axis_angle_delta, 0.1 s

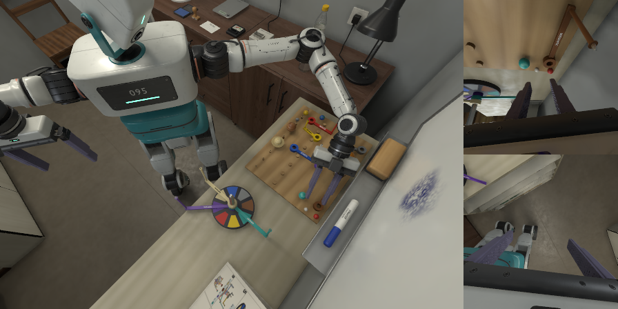R 283 -234 275, 0 0 -100, 0 -100 0, 128. L 488 487 86, 53 -39 -75, 58 82 -1, 43. Base. Camera 636 200 785, -47 5 -88, 19 98 -5

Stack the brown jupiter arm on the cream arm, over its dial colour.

right position: 0.0 0.0 0.0
left position: 1.4 2.2 -2.3; rotation: 0.02 -0.17 0.98 4.1
base: 0.0 0.0 0.0
